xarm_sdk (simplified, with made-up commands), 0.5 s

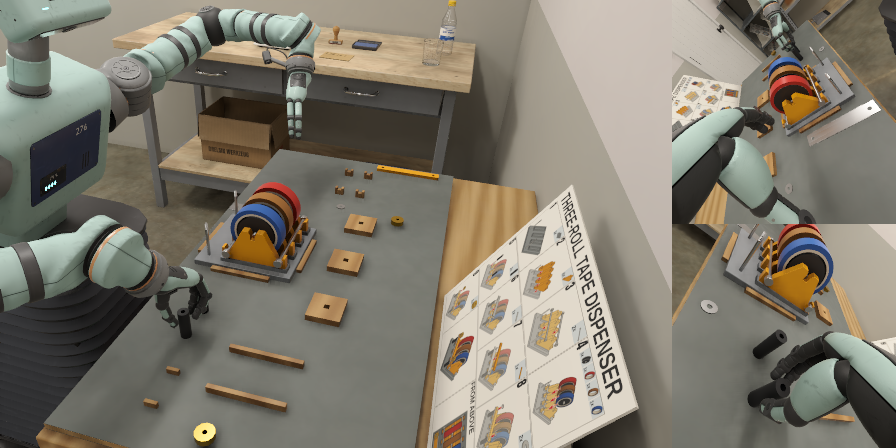R 468 -197 54, 0 0 -100, 50 87 0, 20, tips 13 22 105, 20 55 105, 5 55 105. L 478 314 175, 0 0 -100, -31 95 0, 81, tips 12 26 93, 18 -105 94, 3 -106 95. Base. Camera 820 -727 621, -18 82 -54, 97 25 5
right.set_servo_cartesian([468.2, -196.7, 53.8, -180.0, 0.0, 150.0])
right.set_gripper_position(216)
right.move_thumb(12.5, 21.9, 104.5)
right.move_index(19.7, 54.9, 105.4)
right.move_middle(5.2, 55.0, 105.1)
left.set_servo_cartesian([477.8, 314.4, 175.0, -179.9, -0.2, -161.9])
left.set_gripper_position(850)
left.move_thumb(12.4, 26.4, 93.3)
left.move_index(17.6, -105.3, 93.8)
left.move_middle(2.9, -105.6, 95.2)
base.move(0.0, 0.0, 0.0)

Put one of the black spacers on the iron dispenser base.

right.set_gripper_position(0)
right.move_thumb(12.6, 24.7, 103.6)
right.move_index(19.8, 50.1, 105.7)
right.move_middle(5.2, 45.8, 105.2)
left.set_servo_cartesian([477.6, 314.3, 174.8, -179.9, -0.2, -161.9])
left.set_gripper_position(847)
left.move_thumb(12.6, 26.4, 93.3)
left.move_index(17.6, -105.8, 93.2)
left.move_middle(2.9, -105.6, 95.1)
base.move(-0.1, 0.0, 0.0)
